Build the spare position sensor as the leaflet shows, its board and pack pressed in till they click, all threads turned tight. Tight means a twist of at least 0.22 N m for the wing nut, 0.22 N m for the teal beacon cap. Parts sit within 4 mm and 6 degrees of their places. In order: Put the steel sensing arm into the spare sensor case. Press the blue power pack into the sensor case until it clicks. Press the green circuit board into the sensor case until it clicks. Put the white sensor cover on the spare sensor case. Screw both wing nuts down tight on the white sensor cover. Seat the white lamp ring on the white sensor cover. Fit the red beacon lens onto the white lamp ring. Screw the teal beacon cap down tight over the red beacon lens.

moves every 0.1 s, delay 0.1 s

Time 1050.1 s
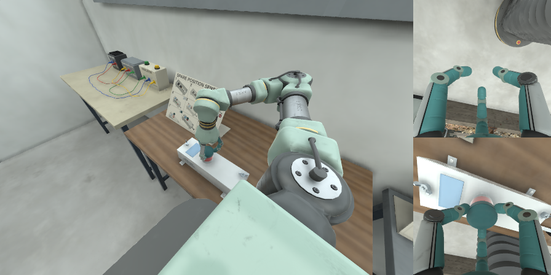C545 R503620348500600500554500416051t500467646i529516645m471517645e572555360 L389612225500600500599500514045t500531647i526485647m474484646e381543156 E454546

R501499499500580500500
R500499499501580500500
R500499499501579500500e497506501
R500499499501579500500
R501499499500579500500
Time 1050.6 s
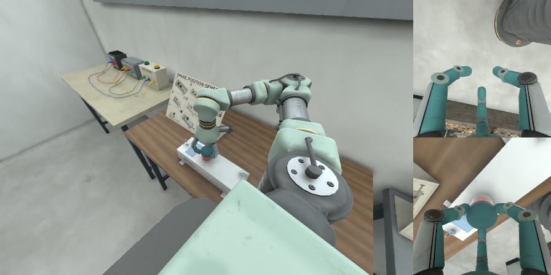C545 R503620348500600500449500414051t500467646i529516645m471517645e572557360 L389611225500600500599500514045t500531647i526485647m474484646e381542156 E454546

R501499499500576500500
R501499499500555500500
R501499499500532500500
hold
hold
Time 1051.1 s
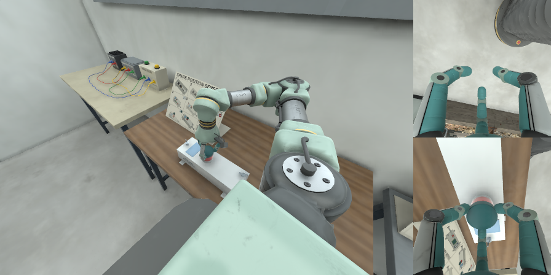C545 R503620348500600500401500486050t500467646i529516645m471516645e572559359 L389611225500600500599500514045t500531647i526485647m474484646e381542156 E454546

hold
hold
R501499499500499500500t500510498i486494496m513492496
R501499499500494500500t500501500i499500500m501500500
R501499499500476500500t500499500i501501500m499501500e497495501
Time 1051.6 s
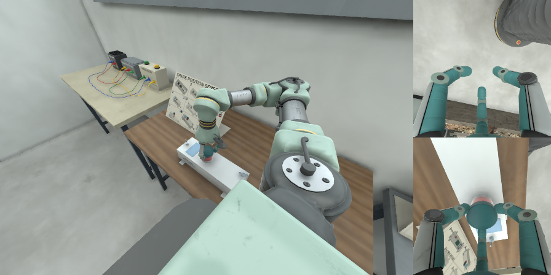C545 R503619348500600500401500489052t500466646i529517646m470517646e573559359 L389611225500600500599500514045t500531647i526485647m474484646e381542156 E454546

R501500499501455500500t500498500i502501500m498501500
R500500500501438500500t500497500i503501500m498501500
R500499499500429500500m499501500
R500499499500426500500
R501498499500425500500t500498500i502501500m499501500
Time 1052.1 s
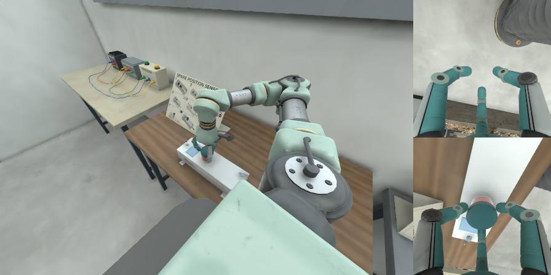C545 R503620348500600500430500428059t500462646i532519646m467518646e572558360 L389612225500600500599500514045t500531647i526485647m474484646e381543156 E454546

R501499499500425500500t500498500m498502500e497492502
R501499499500425500500i502501501
R501499500500425500500
R501498500500425500500m499500501
R501498499500425500500t500499500
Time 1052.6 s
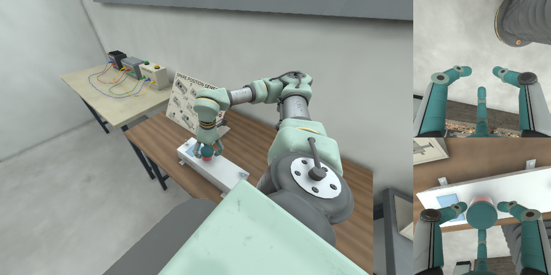C545 R503620348500600500527500404064t500460646i535520647m465520646e572555360 L389611225500600500599500514045t500531647i526485647m474484646e381542156 E454546

R500499499500425500500
R500499499500425500500e498492501
R501499499500425500500
R501499500500424500500
R501499499500424500500
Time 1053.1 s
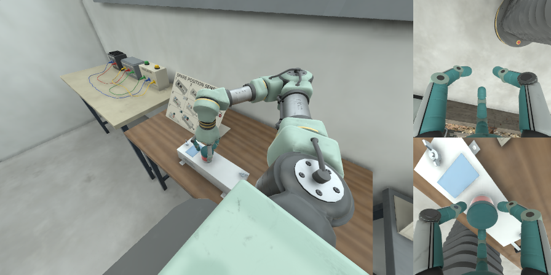C545 R503620348500600500597500475065t500460646i535520647m465520647e572553360 L389612225500600500599500514045t500531647i526485647m474484646e381543156 E454546

R501499499500425500500
R501499499500425500500e497492500
R500499499500425500500
R501499499500425500500
R501498499500425500500
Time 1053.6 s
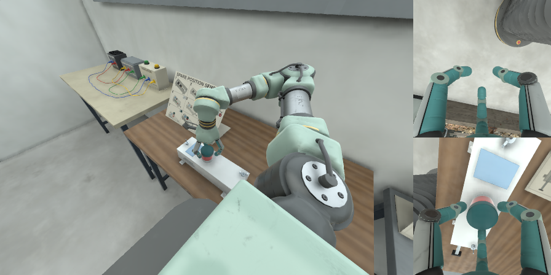C545 R503619348500600500570500572065t500460646i535520647m465520647e571549360 L389610225500600500599500514045t500531647i526485647m474484646e381542156 E454546

R501498500500425500500
R501499500500424500500e497491501
R500499500500424500500
R500499499500425500500
R501499499500429500500
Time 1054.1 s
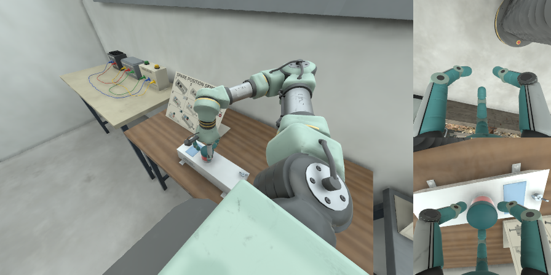C545 R503620348500600500472500596065t500460646i535520647m465520647e571547360 L389611225500600500599500514045t500531647i526485647m474484646e381543156 E454546

R501499499500448500500
hold
R501499499500488500500
hold
hold
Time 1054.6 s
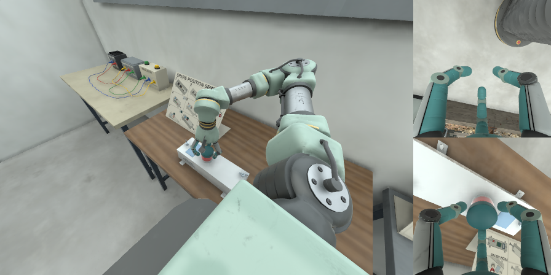C545 R503620348500600500425500566065t500460646i535520647m465520647e571546360 L389612225500600500599500514045t500531647i526485647m474484646e381543156 E454546

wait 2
R501499499500501500500t500504501i496497500m505498500
R501499499500502500500
R501499500500503500500t500505500i496497500m505497500
R501499500500506500500t500501500i499500500m501499500
R501499500500523500500t500506498i492496498m508495497
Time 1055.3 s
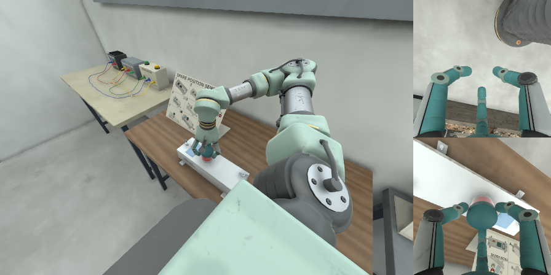C545 R503620348500600500426500567056t500464647i531518647m469518647e571546360 L389612225500600500599500514045t500531647i526485647m474484646e381543156 E454546

R501499499500544500500t500514495i482490493m518489493
R501499499500561500500t500522492i473485488m527484488
R501498499500570500500i474485488m526484488e498504500
R501498499500573500500
R501498499500575500500i474486488
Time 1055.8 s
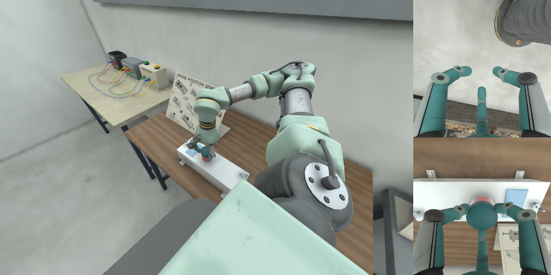C545 R503620348500600500475500597050t500467646i529516646m472517646e571547360 L389611225500600500599500514045t500531647i526485647m474484646e381542156 E454546

R501498499500575500500i475487489m524485489
R501498499500576500500t500519493
R501498499501575500500
R500498499501575500500e499504502
R500498499501575500500
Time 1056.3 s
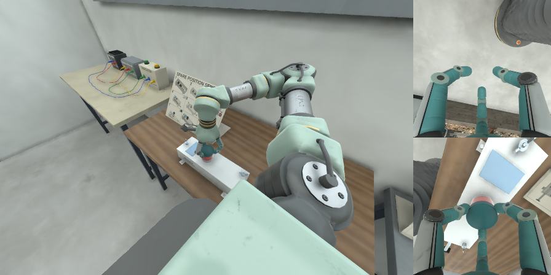C545 R503619348500600500571500570050t500467646i529516646m472517646e572549360 L389610225500600500599500514045t500531647i526485647m474484646e381542155 E454546

R500498499500576500500
R501498499500576500500
R501498499500576500500i476488489m523485489
R501498499501575500500e500504500 Le500500502
R501498499501575500500
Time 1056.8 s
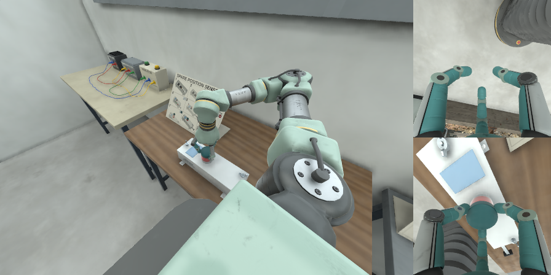C545 R503621348500600500596500473050t500467646i529516646m472517646e572554360 L389613225500600500599500514045t500531647i526485647m474484646e381543156 E454546

R501498499501575500500
R501498499500576500500
R501498499500576500500
R501498499500576500500
R501498499500575500500e499503501
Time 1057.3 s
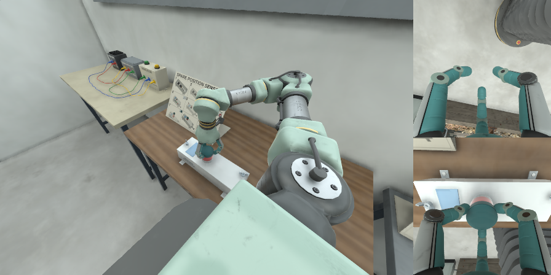C545 R503620348500600500525500403050t500467646i529516646m472517646e572555360 L389611225500600500599500514045t500531647i526485647m474484646e381542156 E454546

R501498499500575500500
R501498499500575500500
R501498499500576500500
R501498499500576500500
R501497499500572500500
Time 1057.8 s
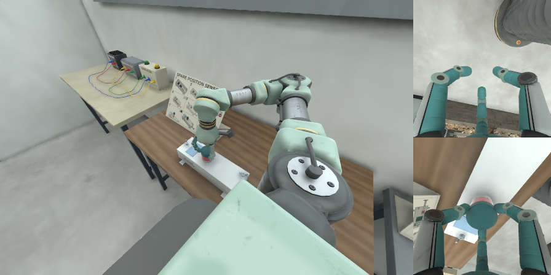C545 R503620348500600500428500430050t500467646i529516646m472517646e572557359 L389611225500600500599500514045t500531647i526485647m474484646e381542156 E454546

R501497499500552500500
R501497499500529500500
hold
hold
R501498499500501500500
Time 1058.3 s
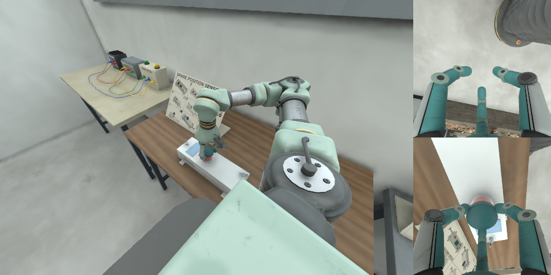C545 R503620348500600500401500489050t500467646i529516646m472517646e573559359 L389611225500600500599500514045t500531647i526485647m474484646e381542156 E454546

hold
hold
R501497499500499500500t500510498i487493496m512492496
R501497499500495500500t500501500i499500500m501500500
R501497499500476500500t500499500i501501500m499501500
R501498499500455500500t500497500i502501500m498501500
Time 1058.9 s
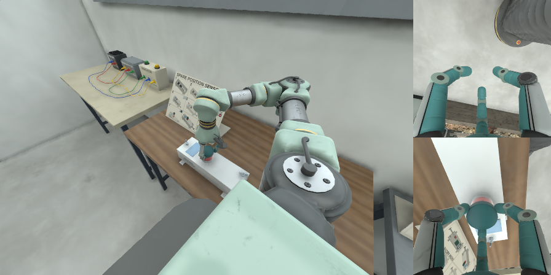C545 R503620348500600500401500487053t500466646i529518646m470517647e573559359 L389611225500600500599500514045t500531647i526485647m474484646e381542156 E454546

R500498499500438500500t500496500i503501500m498501500e497491502
R500498499500429500500i503501500m498502500
R500498499500426500500
R500499499500425500500t500499500i502501500m498501500
R501499500500425500500t500499500i502501500m498501500
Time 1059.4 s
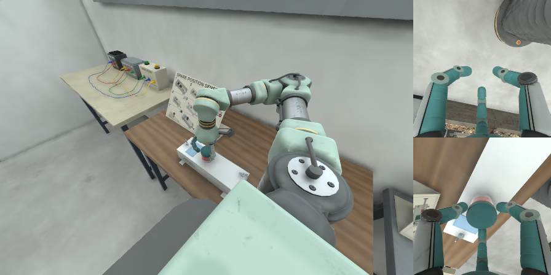C545 R503619348500600500446500416061t500462646i533519646m467519647e572556360 L389611225500600500599500514045t500531647i526485647m474484646e381542156 E454546

R501499500500425500500t500498500
R501499500500425500500
R501499499500425500500e498492501 Le499500502
R501499499500424500500
R501498499500424500500
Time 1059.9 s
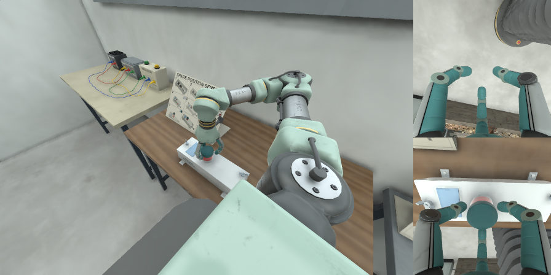C545 R503620348500600500546500411064t500460646i534520646m466520647e572555360 L389611225500600500599500514045t500531647i526485647m474484646e381542156 E454546

R501499499500424500500
R501499499500425500500
R500499499500425500500
R500499499500425500500e499492501
R500499499500425500500
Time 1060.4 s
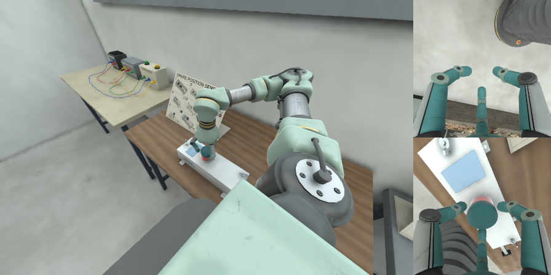C545 R503620348500600500600500496064t500460646i534520646m465520647e572552360 L389611225500600500599500514045t500531647i526485647m474484646e381542156 E454546

R501499499500424500500
R501498499500424500500
R501498500500425500500
R501498500500425500500e496491500
R501499500500425500500
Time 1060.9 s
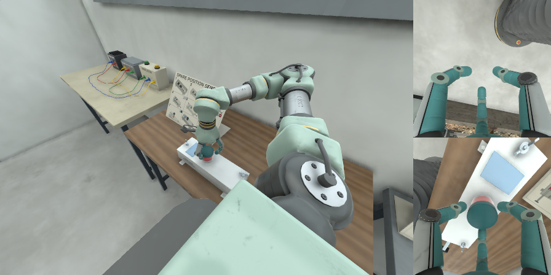C545 R503620348500600501553499585064t500460646i534520646m465520647e571549360 L389611225500600500599500514045t500531647i526485647m474484646e381542156 E454546

R501499499500425500500
R501499499499425500500
R501499499500424500500
R501499499500428500500
R501499499500448500500
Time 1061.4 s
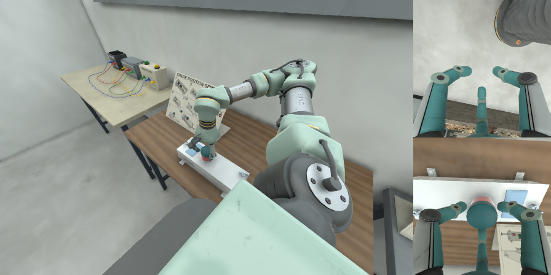C545 R503619348500600500453500588064t500460646i534520646m465520647e571546360 L389611225500600500599500514045t500531647i526485647m474484646e381542156 E454546

R500499499500471500500
R501499499500488499500
hold
hold
hold
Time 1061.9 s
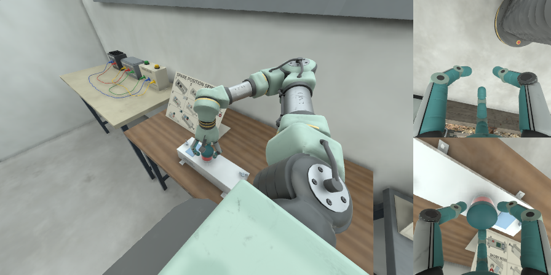C545 R503620348500600500425500566064t500460646i534520646m465520647e571545360 L389611225500600500599500514045t500531647i526485647m474484646e381542156 E454546

hold
R500499500500501501500t500504500i496498500m504497500
R500499500500502501500
R501499500500503500500t500504500i496498500m504497500
R501499499500506500500t500504500i496497500m504498500
R501499499500523500500t500500501i500499500m501500500e498499501
R501499499500544500500t500507498i490494497m511494497
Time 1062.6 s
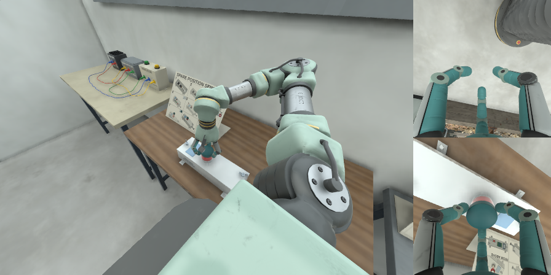C545 R503620348500600500427500568055t500464646i530518646m469518647e571546360 L389611225500600500599500514045t500531647i526485647m474484646e381542156 E454546

R501499499500561500500t500516495i480489492m520487492
R501499499500570500500t500522492i473486488m527483487
R501499499500574500500i474487488m525483487
R501498499500575500500t500519493i475488489m524484488
R501498499500575500500t500518494i476489490m523484489e500505500
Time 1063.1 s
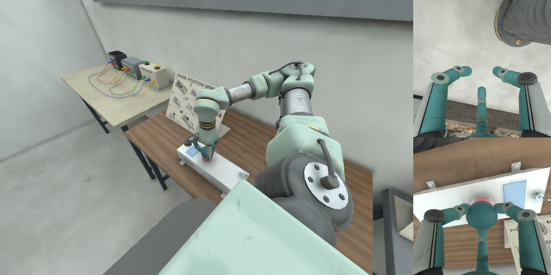C545 R503621348500600500495500600050t500467646i528516646m472517646e571548360 L389612225500600500599500514045t500531647i526485647m474484646e381542156 E454546

R500498499501575500500t500517494i477489491m522485490
R500498499501576500500i478489491
R500498499501576500500m521485490
R500498499500576501500t500516494i478490491
R500498499500575501500e500504500
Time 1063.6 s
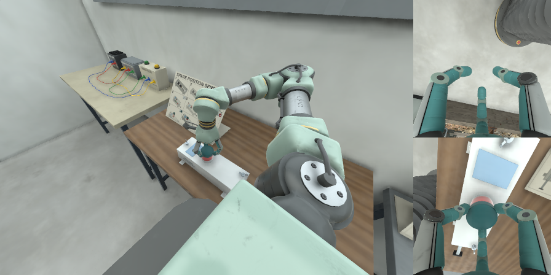C545 R503620348501600500584500554050t500467646i528516646m472517646e571550360 L389611225500600500599500514045t500531647i526485647m474484646e381542156 E454546

R500498499500575500500
R500498499500575500500
R500498499500576500500t500517494i477489490m523484489
R500498499501576500500
R500498499501576500500
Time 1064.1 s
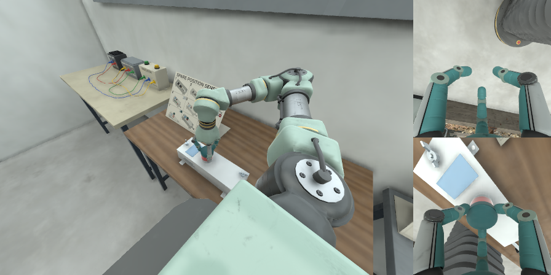C545 R503620348500600500589500454050t500467646i528517646m471517646e572553360 L389611225500600500599500514045t500531647i526485647m474484646e381542156 E454546

R500498499501576500500
R500498499500576500500e499504501
R500498499500575500500
R500498499500575500500
R500498499501575500500
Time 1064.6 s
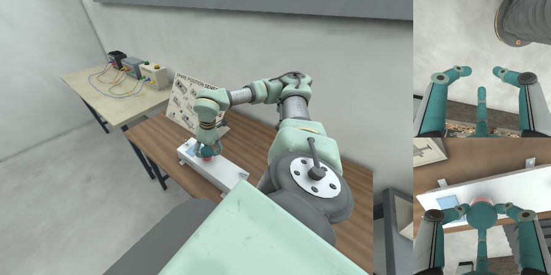C545 R503620348500600500504500400050t500467646i528516646m471517646e572555360 L389611225500600500599500514045t500531647i526485647m474484646e381542156 E454546

R500498500501576500500
R500498500500576500500
R500498500500576500500e499503501
R500498500500572500500
R500497500500552500500
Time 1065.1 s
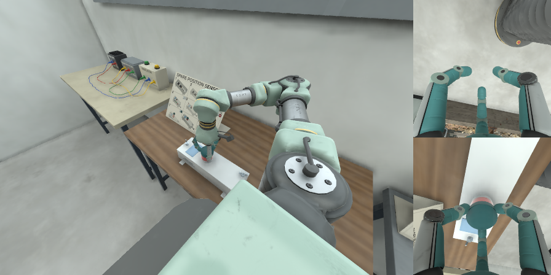C545 R503620348500600500415500447050t500467646i528516646m471517646e572558360 L389611225500600500599500514045t500531647i526485647m474484646e381542156 E454546

R500497500500530500500
hold
hold
hold
hold
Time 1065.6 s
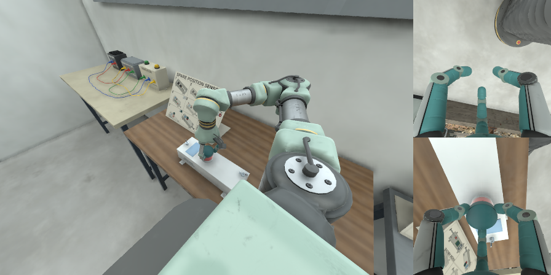C545 R503620348500600500400500491050t500467646i528516646m471517646e572558360 L389611225500600500599500514045t500531647i526485647m474484646e381542156 E454546

R500497500500498500500t500509498i488495496m512491496
R500497500500494500500t500501500i499500500m501500500
R501497500500476500500t500499500i501501500m499501500
R501498500500455500500t500498500i502501500m498501500
R501498500500438500500t500497500i503502500m497502500
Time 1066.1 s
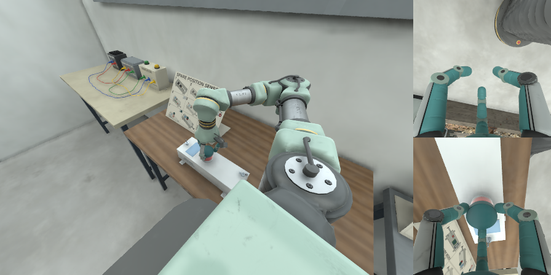C545 R503619348500600500402500478054t500464646i530518646m470518647e572558360 L389611225500600500599500514045t500531647i526485647m474484646e381542156 E454546

R501499499500430500500t500497500m497502500
R501499499500428500500i502500500
R501499499500427500500i502501500m498501500
R501499499500426500500t500499500i502501500m498501500e498492502
R501499499501426500500t500499500
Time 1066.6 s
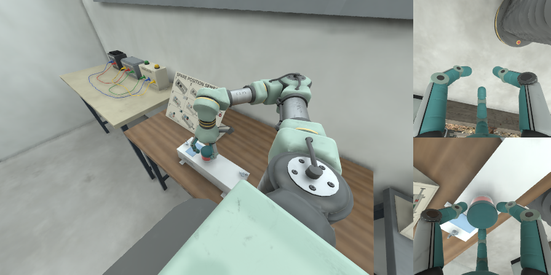C545 R503619348500600500462500407062t500461646i533519646m466520647e572556360 L389611225500600500599500514045t500531647i526485647m474484646e381542156 E454546

R500499499501426500500t500499500
R501499499500426500500
R501499499500426500500
R501499499500426500500i501500500
R501499499500426500500e497491500
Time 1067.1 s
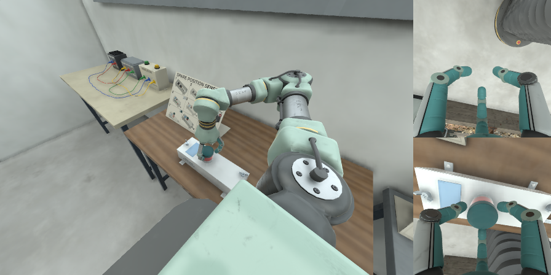C545 R503620348500600500560500420064t500460646i534520646m465520647e572554360 L389611225500600500599500514045t500531647i526485647m474484646e381542156 E454546

R501498499500426500500
R500498500500427500500
R501498499500427500500
R501499499500426500500
R501499499500426500500
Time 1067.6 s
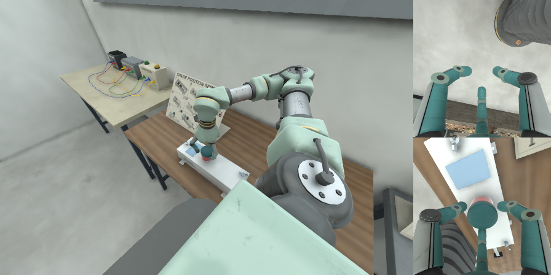C545 R503619348500600500599500510064t500460646i535520646m465520647e572551360 L389611225500600500599500514045t500531647i526485647m474484646e381542156 E454546

R500499500500426500500
R501499500500426500500e498492501
R501499500500426500500 Le499500502
R501498499500426500500e497490500
R501500499500426500500
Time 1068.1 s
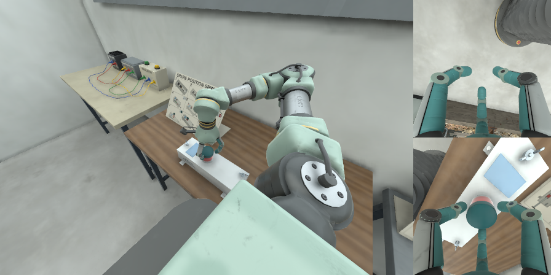C545 R503620348500600500542500591064t500460646i535520646m465520647e571549360 L389612225500600500599500514045t500531647i526485647m474484646e381542156 E454546

R500498499500430500500
R500498499500449500500
hold
hold
hold
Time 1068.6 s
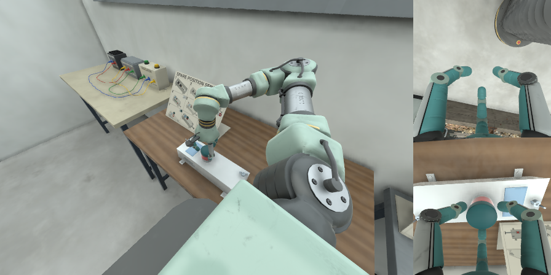C545 R503619348500600500470500595064t500460646i535520646m465520647e571545360 L389610225500600500599500514045t500531647i526485647m474484646e381542156 E454546

hold
hold
Rt500505500i496498500m504497500
R501499500500501500500
R501499500500502500500t500505500i496498500m504498500
R501499499500507500500t500501500i496498500m504498500
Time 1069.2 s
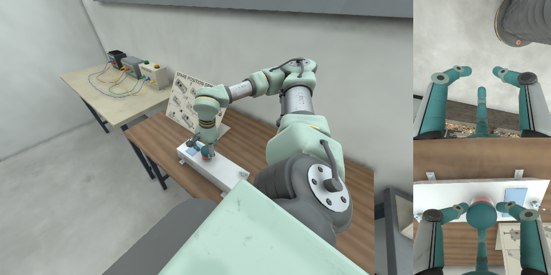C545 R503619348500600500469500595057t500464646i532518646m468518647e571545360 L389610225500600500599500514045t500531647i526485647m474484646e381542156 E454546

R501499499500525500500t500504499i495498499m505497499
R501500499500546501500t500512496i486492495m515491494
R501500499500564501500t500521493i477487490m524485489
R501499499500573500500t500522492i475486488m526484487
R501498499500576500500m525484488
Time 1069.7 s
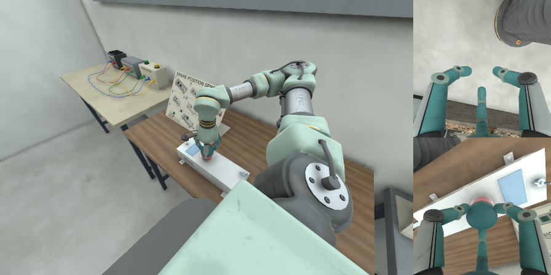C545 R503619348500600500519500598050t500467646i529516646m471517646e571547360 L389610225500600500599500514045t500531647i526485647m474484646e381542156 E454546

R500498500500578500500e500504501
R501498499500578500500
R500498499500579500500
R500498499500579500500
R500498499500579500500
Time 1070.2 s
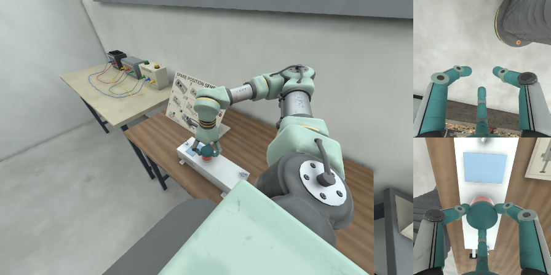C545 R503620348500600500596500529050t500467646i528517645m471517646e572550360 L389610225500600500599500514045t500531647i526485647m474484646e381542156 E454546

R500498499500579500500
R500498499500579500500e499503500
R501498499500579500500
R500498499500579500500
R500498499500578500500
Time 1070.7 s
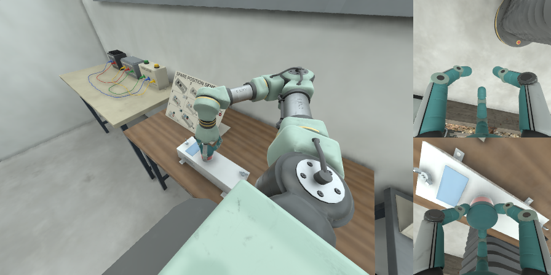C545 R503618348500600500569500428050t500467646i528517645m471517646e572552360 L389610225500600500599500514045t500531647i526485647m474484646e381541156 E454546

R500498499500577500500
R500498500500568500500
R500497500500558500500
R500497500500550500500
R500497499500545500500
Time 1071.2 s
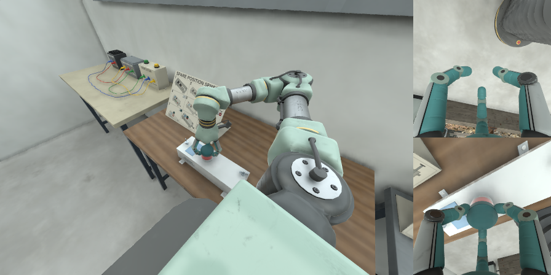C545 R503618348500600500481500402050t500467646i529516645m472518646e572554360 L389609225500600500599500514045t500531647i526485647m474484646e381542156 E454546

R500497499500532500500t500520493m523482489
hold
hold
hold
hold
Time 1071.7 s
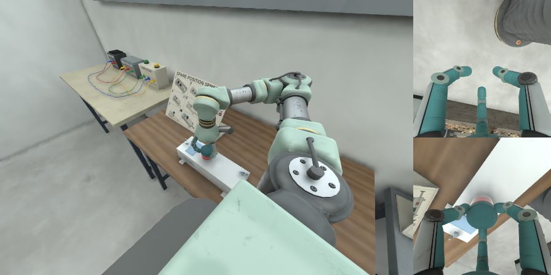C545 R503618348500600500449500414050t500467646i529515645m473518646e572556360 L389609225500600500599500514045t500531647i526485647m474484646e381542155 E454546

hold
hold
Ri474489489m521481489
R501496499
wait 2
R500496499500512500500
R500496499500522500500e499498501
